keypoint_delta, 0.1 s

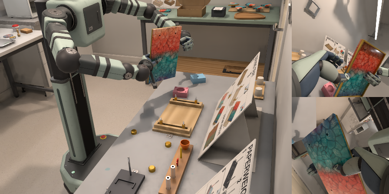R 27 494 1229, 77 -8 63, -61 15 77, 2, tips 15 30 104, 17 45 106, 3 43 105, -11 40 102. L 140 482 1353, -66 4 -75, -74 14 66, 36, tips 13 -15 104, 17 -64 105, 4 -64 105, -10 -64 102. Base. Camera 700, -3 49 87, 100 7 0

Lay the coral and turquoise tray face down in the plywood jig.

R494489489507514489515516483t498531484i499476488m501496498r502495498 L502488491510533495502529501t500500500i500499500m500500500r500500500 B500500500
